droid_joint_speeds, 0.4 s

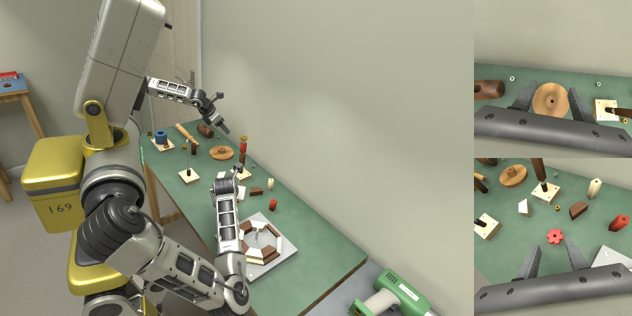R joints 44 20 -68 114 -143 67 18, 392 85 82, 33 59 -74, 87 -49 0, 46. L joints 74 89 -86 109 -118 48 41, 470 462 135, 60 10 -79, 17 -99 0, 58. Torso joints 460. Base. Camera 134 -601 780, 29 75 -59, 95 -32 7

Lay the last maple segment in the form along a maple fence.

[0.04, -0.75, -0.15, -0.69, -0.32, -0.07, 0.13, 0.58, 0.00, 0.00, 0.00, 0.00, 0.00, 0.00, 0.00, 0.47, 0.000, 0.000, 0.000, 0.000]
